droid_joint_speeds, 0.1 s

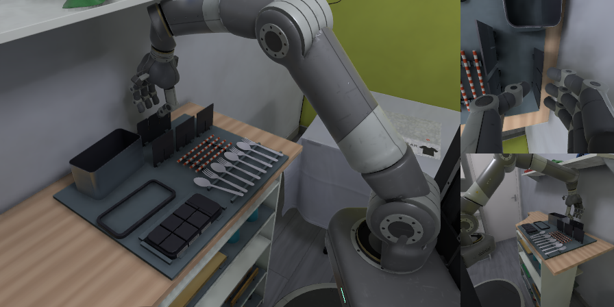R joints 25 36 -25 75 2 67 -35, 599 -463 141, 22 -16 -96, 78 -57 27, 26, tips 0 -25 175, 30 25 177, 0 25 177, -30 25 177. Torso joints 566. Base. Camera 404 475 681, -3 -80 -60, -100 2 2

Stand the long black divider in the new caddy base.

[0.12, 0.27, 0.03, -0.40, 0.00, 0.17, -0.04, 0.80, 0.000, 0.000, 0.000, 0.000, 0.000, 0.000, 0.000, 0.000, 0.000, 0.000, 0.000, 0.000, 0.000, 0.000, 0.000, 0.00]
